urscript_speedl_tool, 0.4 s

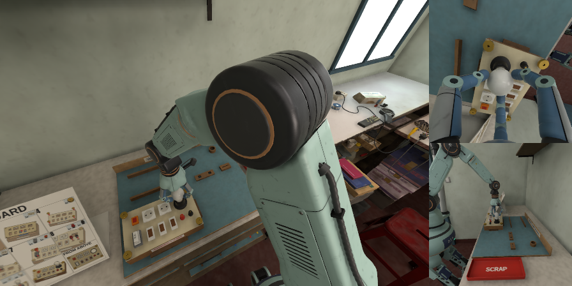R -141 584 323, 0 100 0, 24 0 -97, 45, tips 0 -32 146, 27 15 146, -25 15 147. Base. Camera 732, 0 70 71, 100 0 0

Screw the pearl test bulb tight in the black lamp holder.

speedl(in_tool([0.002, 0.000, 0.001, 0.00, 0.00, 2.07]), a=5)
rq_move(205)
set_thumb([0.000, 0.021, -0.008])
set_index([-0.024, -0.011, -0.010])
set_middle([0.022, -0.013, -0.009])
set_base([0.000, 0.000, 0.000])
